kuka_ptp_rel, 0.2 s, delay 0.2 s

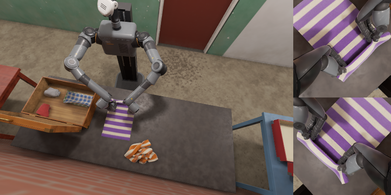R joints 86 35 -103 82 116 -58 49, 507 -12 792, -76 10 -64, 65 18 -74, 0, tips 17 36 124, 24 52 125, 6 49 126, -13 48 121. L joints 86 48 -107 86 120 -59 30, 512 138 794, -76 -4 -64, -63 25 73, 0, tips 16 -37 124, 24 -53 126, 6 -53 126, -13 -48 121. Torso joints 618. Base. Camera 930 286 1999, -39 -1 -92, -9 100 3

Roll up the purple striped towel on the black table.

R: PTP_REL {A1 0.03, A2 0.01, A3 0.07, A4 -0.09, A5 0.05, A6 -0.12, A7 -0.07}
L: PTP_REL {A1 0.01, A2 -0.01, A3 0.07, A4 -0.13, A5 0.05, A6 -0.14, A7 -0.08}
